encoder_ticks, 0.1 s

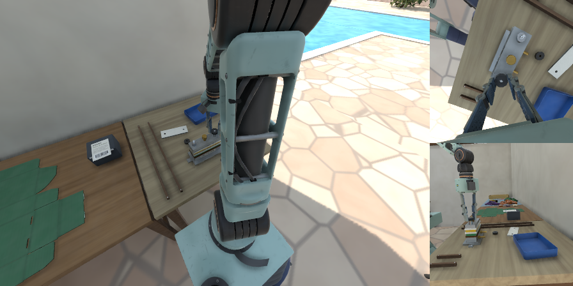R joints 24 10 -1 118 0 52 -154, 389 -162 146, 0 0 -100, 77 64 0, 33. Torso joints 294. Camera -15 94 625, 54 -34 -77, -54 -84 0
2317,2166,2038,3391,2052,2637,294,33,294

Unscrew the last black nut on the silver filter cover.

2314,2162,2032,3396,2061,2634,342,43,294
